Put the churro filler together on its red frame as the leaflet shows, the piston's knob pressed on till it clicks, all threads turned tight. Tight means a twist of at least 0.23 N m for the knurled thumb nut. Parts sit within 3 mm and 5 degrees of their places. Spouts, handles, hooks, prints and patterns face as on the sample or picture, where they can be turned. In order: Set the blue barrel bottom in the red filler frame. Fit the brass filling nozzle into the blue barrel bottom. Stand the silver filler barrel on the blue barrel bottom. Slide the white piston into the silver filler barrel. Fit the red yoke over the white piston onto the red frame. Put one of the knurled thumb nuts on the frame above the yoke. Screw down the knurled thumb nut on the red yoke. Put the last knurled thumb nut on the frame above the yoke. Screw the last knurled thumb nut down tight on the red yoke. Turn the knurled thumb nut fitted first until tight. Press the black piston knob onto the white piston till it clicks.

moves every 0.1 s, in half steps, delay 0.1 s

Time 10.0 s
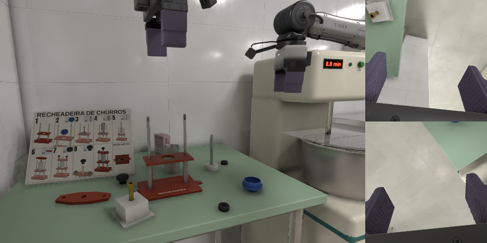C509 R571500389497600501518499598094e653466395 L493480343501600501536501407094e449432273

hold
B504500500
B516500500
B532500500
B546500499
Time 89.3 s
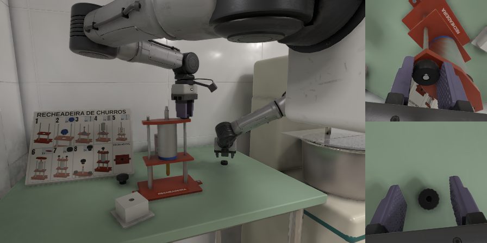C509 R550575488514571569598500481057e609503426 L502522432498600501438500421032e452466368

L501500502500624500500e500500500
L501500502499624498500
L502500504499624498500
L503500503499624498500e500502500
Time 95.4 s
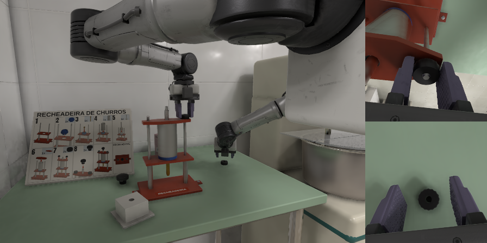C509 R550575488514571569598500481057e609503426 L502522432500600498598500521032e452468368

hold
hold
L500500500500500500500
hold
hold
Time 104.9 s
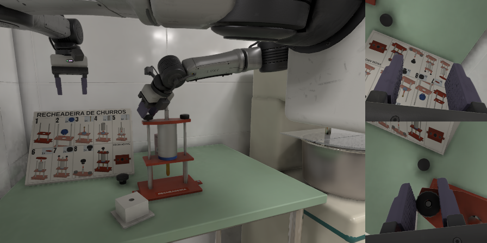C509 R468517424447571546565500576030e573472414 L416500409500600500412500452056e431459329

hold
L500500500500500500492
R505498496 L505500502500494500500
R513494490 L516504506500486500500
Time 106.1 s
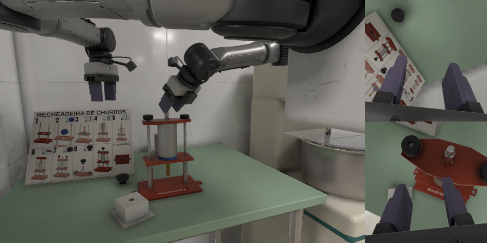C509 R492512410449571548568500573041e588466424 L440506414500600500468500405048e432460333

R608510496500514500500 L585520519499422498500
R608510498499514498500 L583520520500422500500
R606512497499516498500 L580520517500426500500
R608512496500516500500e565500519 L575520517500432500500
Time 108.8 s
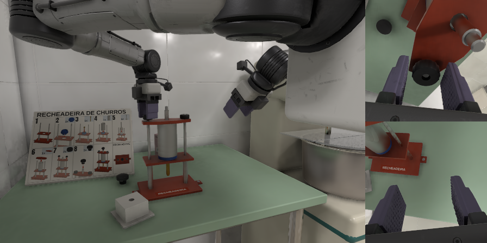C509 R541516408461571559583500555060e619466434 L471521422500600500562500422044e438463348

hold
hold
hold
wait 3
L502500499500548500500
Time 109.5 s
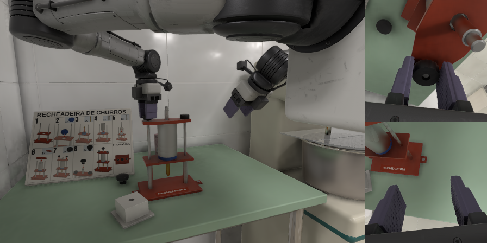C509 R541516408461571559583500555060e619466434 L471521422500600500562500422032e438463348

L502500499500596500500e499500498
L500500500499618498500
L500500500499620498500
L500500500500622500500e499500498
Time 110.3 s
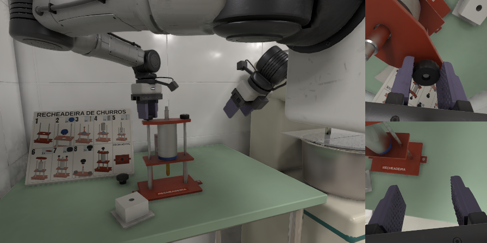C509 R541516408461571559583500555060e619466434 L471521422500600500432500427032e438464348

L501500502500622500500
L501500502500622500500e500500500
L501500502500620500500
L501500502500620500500
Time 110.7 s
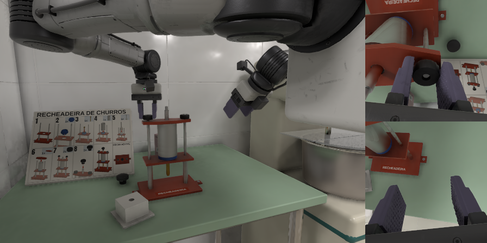C509 R541516408461571559583500555060e619466434 L471521422500600500400500505032e438465348

L503500501500620500500e501502502
L503500501500622500500
L503500501500622500500
L503500501500622500500e501502502
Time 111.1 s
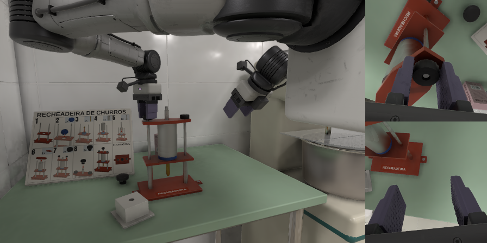C509 R541516408461571559583500555060e619466434 L471521422500600500439500579032e438465348

L503500501500622500500
L503500501500622500500
L503500501500620500500e500500500
L503500501500620500500
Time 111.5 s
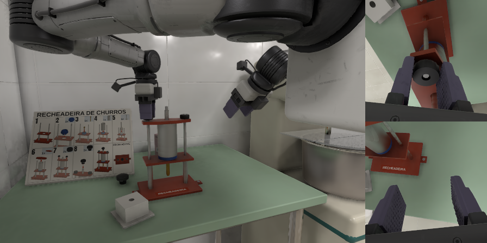C509 R541516408461571559583500555060e619466434 L471521422500600500522500598032e438466347

L503500501500622500500
L503500501500622500500e500502500
L502500499498620501500
L502500499498622501500e501500502
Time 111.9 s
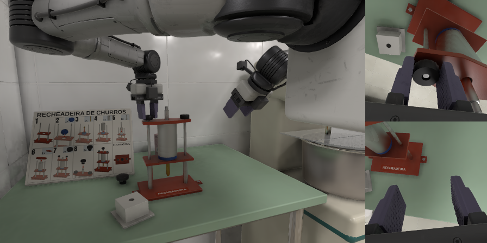C509 R541516408461571559583500555060e619466434 L471521422500600501589500546032e438466347

L502500499500614500510
L502500499500576500507
L502500499500526500500
L502500499500460500500e500496500
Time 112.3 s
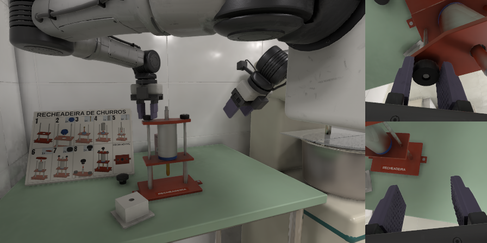C509 R541516408461571559583500555060e619466434 L471521422500600501596500473032e437467347

L502500499500406500500
L500500500500380500500e503492501
L498500501500376500500
L500498500500376500500
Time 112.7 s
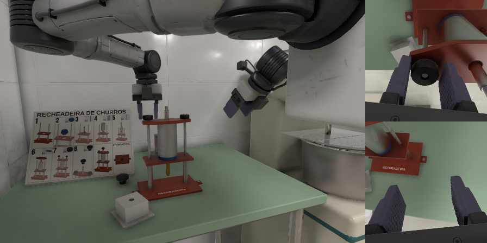C509 R541516408461571559583500555060e619466434 L471521422500600501597500525039e438466347

L500498500500376500500
L500502500500376500500e502494504
L500500500500376500500
L500500500500376500500
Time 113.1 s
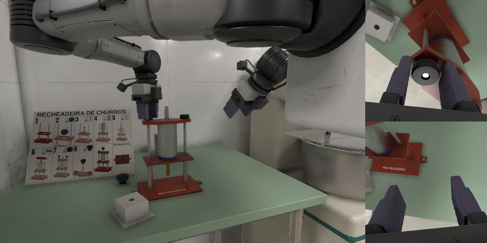C509 R541516408461571559583500555060e619466434 L471521422500600500542500591039e438466347

L500502500500376500500e501500502
L500500500500376500500
L500498500500376500500
L500502500500376500500e500498500
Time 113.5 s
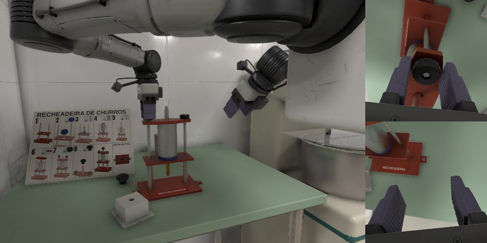C509 R541516408461571559583500555060e619466434 L471521422500600500455500589039e438465348

L500500500500376500500
L500498500500376500500e500494500
L500500500500376500500
L500500500500376500500e500496500
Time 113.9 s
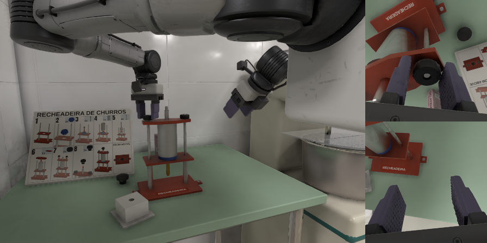C509 R541516408461571559583500555060e619466434 L471521422500600500402500521039e438465348

L500502500500378500500
L500500500500378500500e499496498
L500500500500376500500
L500498500500376500500e502492499
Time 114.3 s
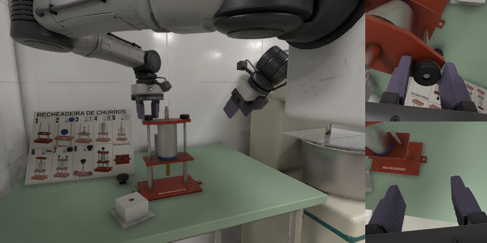C509 R541516408461571559583500555060e619465434 L471521422500600500422500438039e438464348

L500500500500376500500
L500500500500376500500
L500498500500376500500e501492502
L500500500500376500500
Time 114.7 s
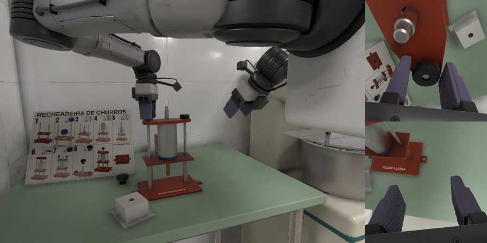C509 R541516408461571559583500555060e619466434 L471521422500600500500500400039e438464348

L500500500500384500487
L500502500500424500500
L500500500500466500500
R500500500
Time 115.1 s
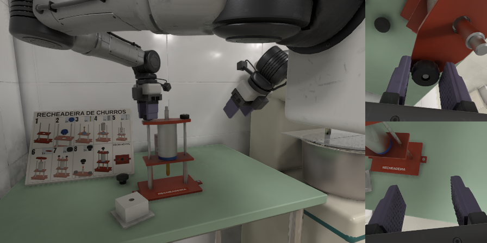C509 R541516408461571559583500555060e619466434 L471521422500600500569500428039e438463348

L500500500500498500500
hold
hold
hold
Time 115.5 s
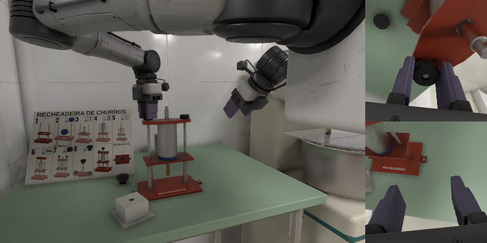C509 R541516408461571559583500555060e619466434 L471521422500600500572500431030e438463348

hold
L500500500500550500500e500496500
L500500500500600500500
L500500500500622500500
L500500500500622500500e500504500
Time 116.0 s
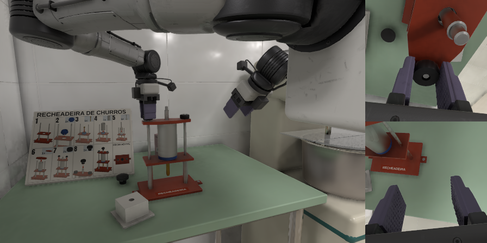C509 R541516408461571559583500555060e619466434 L471521422500600500534500406030e438463348

L500500500500622500500
L500500500500624500500e499500498
L500500500500624500500
L501500502500624500500
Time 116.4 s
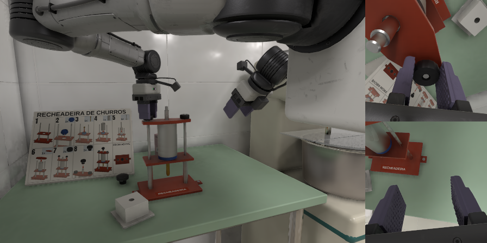C509 R541516408461571559583500555060e619466434 L471521422500600500449500414030e438464348

L501500502500624500500e501502502
L501500502500624500500
L501500502500624500500
L501500502499624498500e500502500
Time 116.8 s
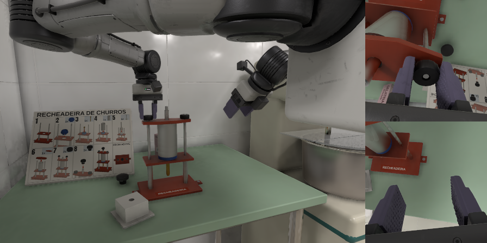C509 R541516408461571559583500555060e619466434 L471521421500600500401500485030e438465348

L501500502499624498500
L501500502500622500500e500500500
L503500501500624500500
L503500501499624498500e500500500
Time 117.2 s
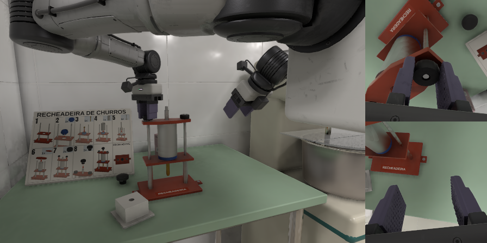C509 R541516408461571559583500555060e619466434 L471521422499600500426500568030e438465348

L503500501499624498500
L503500501500624500500
L503500501500624500500e500502500
L503500501499624498500
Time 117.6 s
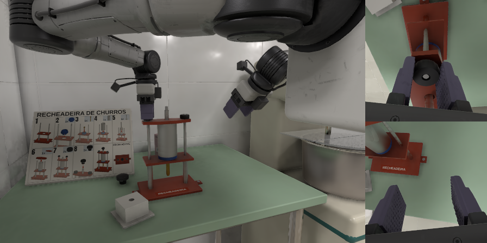C509 R541516408461571559583500555060e619466434 L471521422499600500507500600030e438466347

L503500501500624500500e500500500
L503500501500624500500
L502500499500624500500e500500500
L502500499500624500500
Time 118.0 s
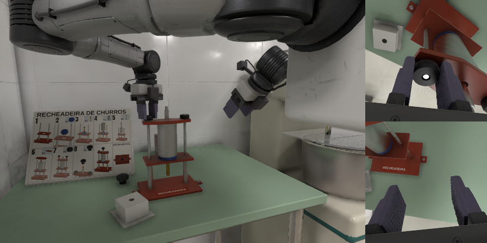C509 R541516408461571559583500555060e619466434 L471521422500600501582500558030e438466347

L502500499498624501500e501500502
L502500499500616500510
L502500499500580500509
L502500499500528500500
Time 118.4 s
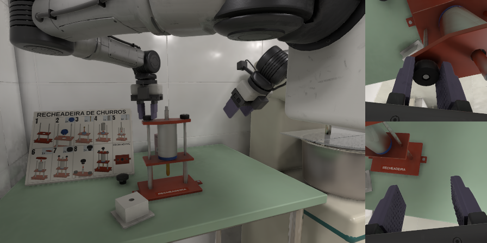C509 R541516408461571559583500555060e619466434 L471522422500600501597500478030e438467347

L502500499498460501500e502494504
L500500500500406500500
L498500501500380500500e502494499
L499502498500376500500
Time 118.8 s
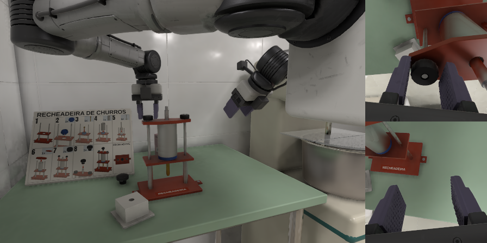C509 R541516408461571559583500555060e619465434 L471521422500600501599500514039e438466348

L502498499500376500500
L501496502500376500500e502492504
L498502501500376500500
L500500500500376500500
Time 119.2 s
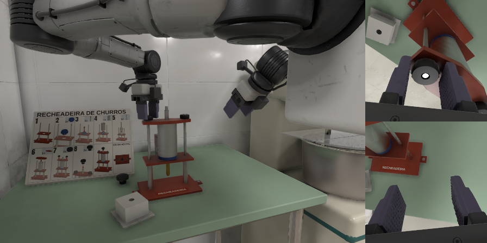C509 R541516408461571559583500555060e619466434 L471521422500600500551500586039e438466348

L499502498500376500500
L500500500500376500500e500498500
L500500500500376500500
L500500500500376500500e501494502
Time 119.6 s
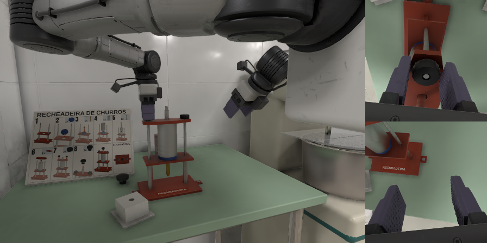C509 R541516408461571559583500555060e619466434 L471522422500600500465500594039e438466348

L502500499500376500500
L500500500500376500500e503494501
L500502500500376500500
L500500500500376500500
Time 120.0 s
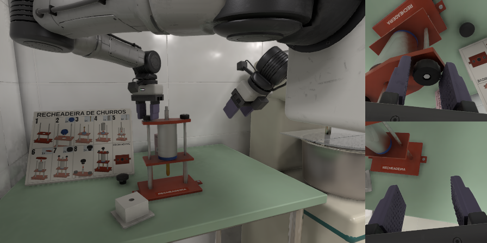C509 R541516408461571559583500555060e619466434 L471522422500600500405500532039e438465348

L500496500500376500500e502492504
L500500500500376500500
L500500500500376500500
L500502500500378500500e500500500
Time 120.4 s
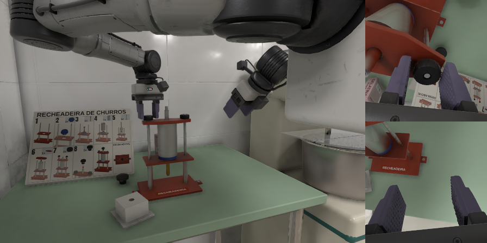C509 R541516408461571559583500555060e619466434 L471521422500600500416500446039e438464348

L500500500500376500500
L500500500500376500500e500496500
L500500500500376500500
L500500500500376500500e500496500
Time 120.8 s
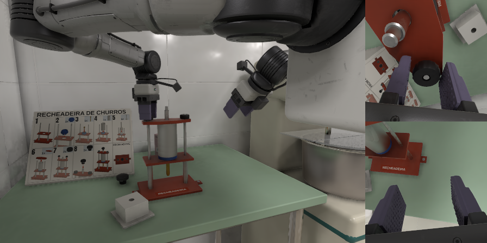C509 R541516408461571559583500555060e619466434 L471522422500600500489500401039e438464348

L500500500500376500500
L500500500500384500487e499496498
L500500500500422500500
L500500500500464500500
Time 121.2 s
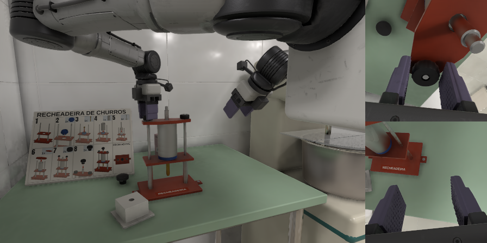C509 R541516408461571559583500555060e619466434 L471522422500600500567500425039e438464348

hold
hold
hold
hold
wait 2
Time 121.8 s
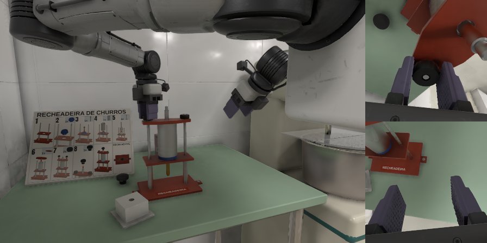C509 R541516408461571559583500555060e619466434 L471522422500600500572500431032e438463348

L500500500500550500500
L500500500500600500500e499500498
L500500500500622500500
L500500500500622500500
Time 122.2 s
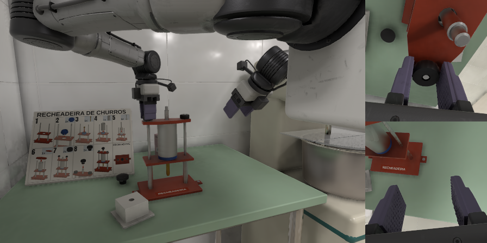C509 R541516408461571559583500555060e619466434 L471522422500600500535500406032e438464348

L500500500500624500500e499502498
L500500500500624500500
L500500500500622500500e499500498
L501500502499624498500
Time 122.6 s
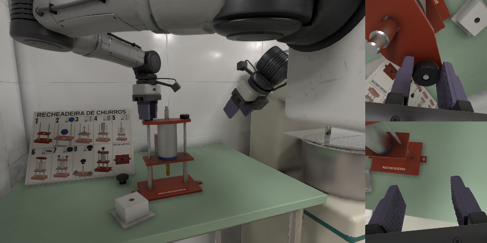C509 R541516408461571559583500555060e619466434 L471522422500600500449500414032e438464348

L501500502499624498500e500502500
L501500502500624500500
L501500502502624499500e499500498
L501500502502624499500
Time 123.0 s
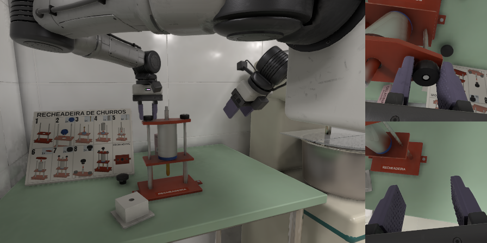C509 R541516408461571559583500555060e619466434 L471522421500600499401500485032e438465348

L501500502500624500500
L501500502499624498500e500502500
L503500503499624498500
L503500503500624500500e500500500
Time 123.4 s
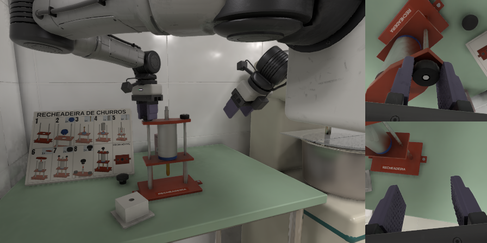C509 R541516408461571559583500555060e619466434 L471522421500600500427500568032e438465348

L503500501499624498500
L503500501499624498500e499500498
L503500501499624498500
L503500501499624498500e499500498
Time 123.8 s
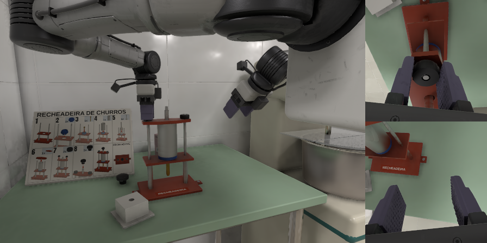C509 R541516408461571559583500555060e619466434 L471522422499600500507500600032e438466348

L503500501499624498500
L504500500500624500500
L503500501500624500500e499502498
L502500499500624500500
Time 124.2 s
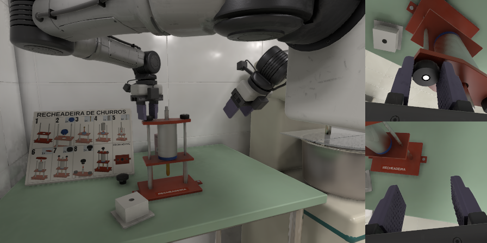C509 R541516408461571559583500555060e619466434 L471522422500600501582500558032e438466348

L502500499499624498500e499498498
L502500499499618498510
L502500499500578500507
L502500499500528500500
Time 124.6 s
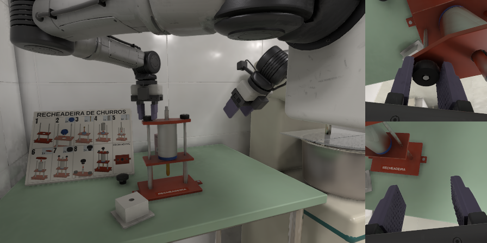C509 R541516408461571559583500555060e619465434 L471522422500600500597500477032e438466348

L502500499500460500500
L502500499500406500500e500496500
L500500500500380500500
L498500501500376500500e503494501
